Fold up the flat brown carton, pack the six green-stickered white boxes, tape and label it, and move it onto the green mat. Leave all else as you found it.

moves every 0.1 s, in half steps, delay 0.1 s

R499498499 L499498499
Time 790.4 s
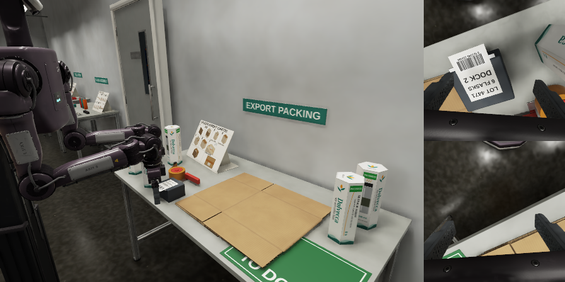C519 R441628467500600500471500596110e365585419 L422642558500600500471500596110e338584525

B500498501
B501493503
B503485507
B505478511
B506471514
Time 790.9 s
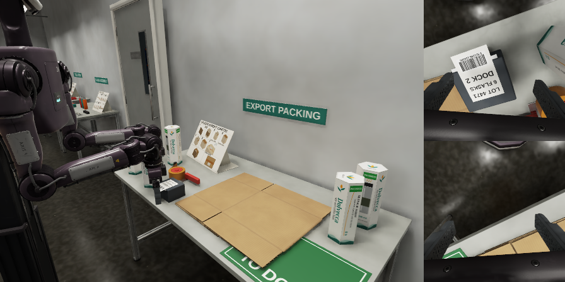C519 R444627464500600500469500595110e369585414 L423642555500600500469500595110e339584520

B507464516
B508458519
B509453522
B510448525
B512444527
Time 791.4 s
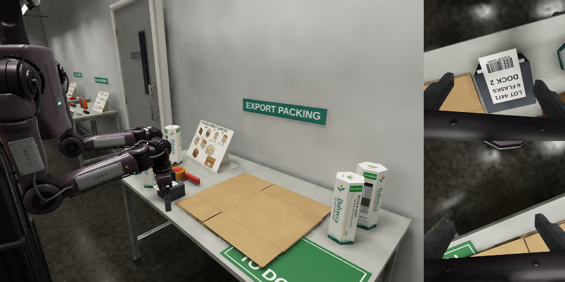C519 R455628451500600500461500592110e385585396 L428642541500600500462500592110e347584500

R500500497 B513440528
B513437529
B513435530
B514434531
B514434532
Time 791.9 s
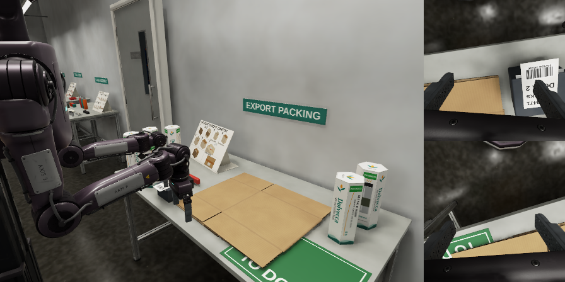C519 R474628435500600500451500587110e411585372 L437642520500600500451500587110e361584471

B514435532
B513436530
B513438529
B512440528
B512444527
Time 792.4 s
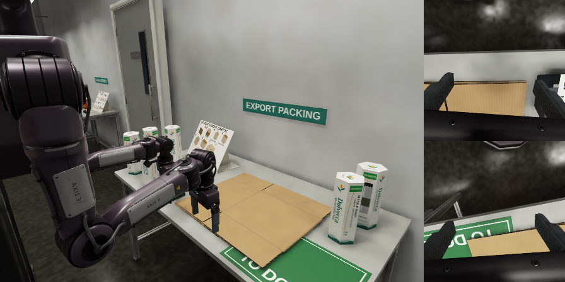C519 R495628421500600500441500581110e439585351 L448642501500600500442500581110e378584443

B511448525
B509453522
B508459519
B507465516
B506471514
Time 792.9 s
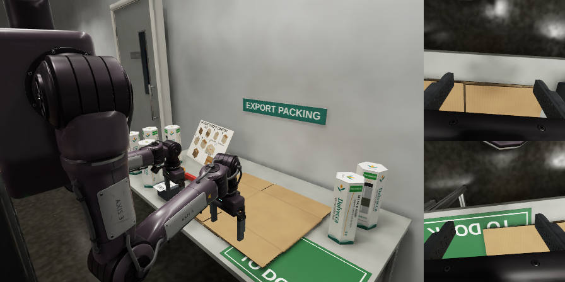C519 R511628412500600500435500576110e460585338 L457642489500600500435500576110e392584425

B504478511
B502486507
B501493503
hold
hold
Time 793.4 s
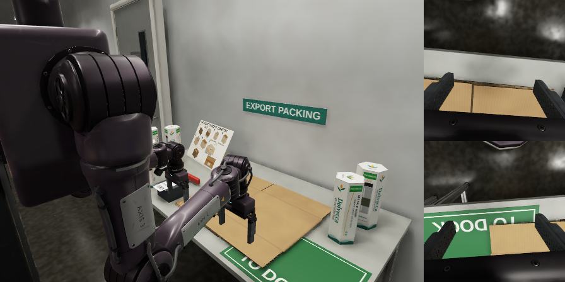C519 R515628410500600500433500574110e466585335 L460642485500600500433500575110e396584420

hold
hold
hold
hold
hold
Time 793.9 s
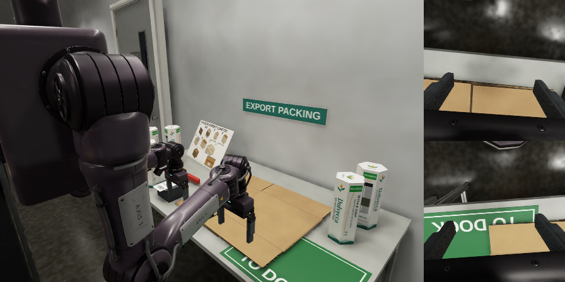C519 R515628411500600500433500574110e466585335 L459642486500600500433500575110e396584420

hold
R500506500501496499460 L501500499501504499460
R504540510506478489460 L514512498514518495460
R512574522512460475460 L527522494529534490460
R515574527514452468500 L536522488536544485500
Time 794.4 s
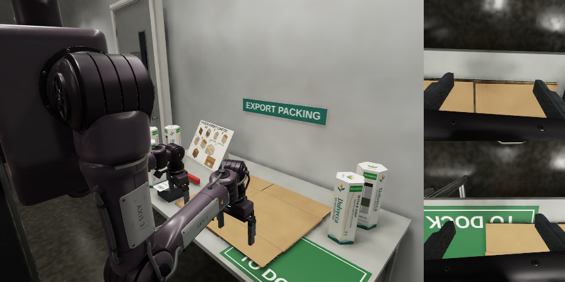C519 R516636413509600504422504563110e470585330 L463645485504599510444494583110e391584421

R515556530515452464500 L543516481536546485500
R513536534515454461460 L547510475536544485460
R512520536514458459460 L550508469536544485460
R512506536513462458460 L552506465536544488460
R512496533511464456466 L552502462536544488463
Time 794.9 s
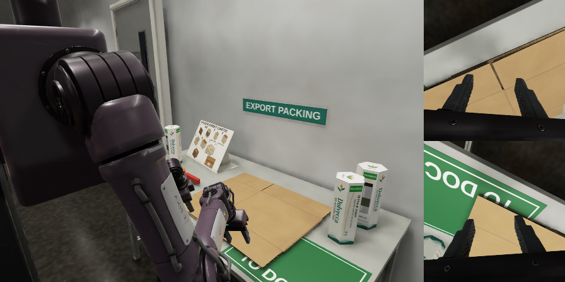C519 R520646423538589526409531529040e498577321 L476648478526589537480468592043e376581434

R512488527510466455500 L551502458536546488500
R509484524507468455500 L549504453536546488500
R508482523504470452500e548468557 L548506455536544488500e519494523
R506482521503472448500 L547510456536544488500
R507486519500472448500 L547514456534544490500
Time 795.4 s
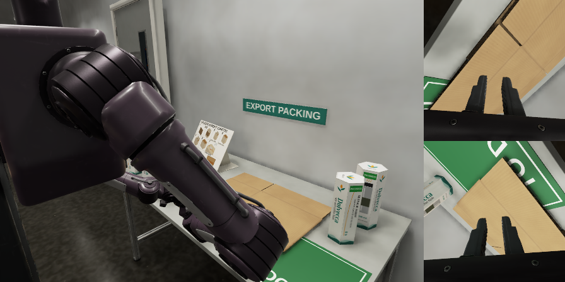C519 R523642430562563546427568506020e515566333 L490650467553570548513438577020e379578444

R507490516496474446500 L541522459536546491500
R505500511495476445500 L534530463536546491500
R504510507492476445500 L529540467534546490500
R501522504489476444500e442532541 L522552474533546491500
R500528500489480450500e429544518 L515558481531542492500
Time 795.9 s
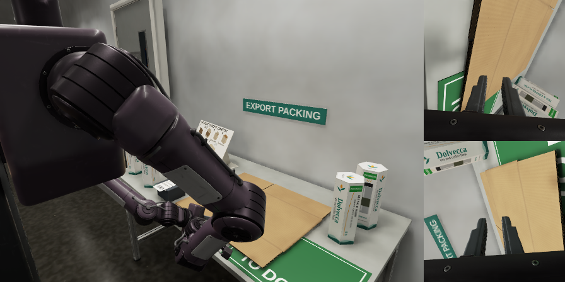C519 R525643434574530560472595487020e508569350 L500661458577550539534416542020e388579444

R497520497491488470500e449530504 L507536490520526495500
hold
hold
hold
R500500497
hold
